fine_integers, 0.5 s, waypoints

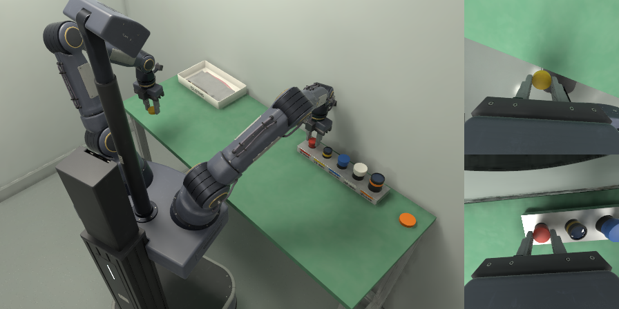R 569 -347 913, 0 0 -100, -30 -95 0, 35. L 349 257 981, 0 1 -100, 0 -100 -1, 38. Base. Camera -549 -680 2002, 59 37 -72, 52 -86 -2
56928,-34654,91266,-31041,4743,51,3459,34921,25679,98129,-31357,-13,-43,3810,0,0,0

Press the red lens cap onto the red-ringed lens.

56951,-34624,90663,-31044,4739,58,2488,34944,25680,98133,-31358,-13,-38,2845,2,-17,2
